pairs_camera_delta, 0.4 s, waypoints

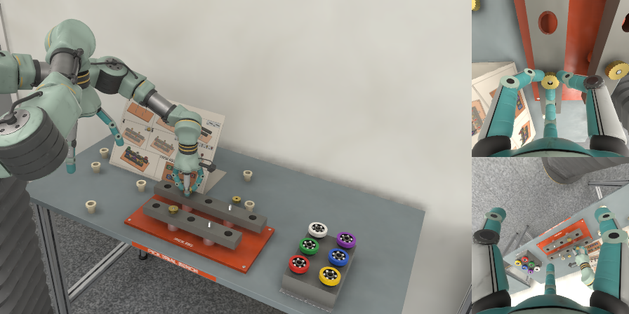R -340 -21 1009, -7 85 52, 2 -52 86, 142, tips 0 -82 147, 71 41 147, -71 41 147. L -160 106 1502, -6 85 52, 2 52 -86, 24, tips 0 20 145, 17 -10 146, -17 -10 146. Base. Camera 971, 6 -85 -52

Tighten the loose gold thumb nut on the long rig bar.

R: position x=+0 y=+0 z=+0 | L: position x=+0 y=-2 z=-1 rotation rx=-3.9 ry=+50.5 rz=+30.5 grip=-13 thumb thumb_x=+0 thumb_y=+1 thumb_z=+0 index index_x=+1 index_y=+0 index_z=+0 middle middle_x=-1 middle_y=+0 middle_z=+0 | base forward=+0 left=+0 turn_left=+0.0
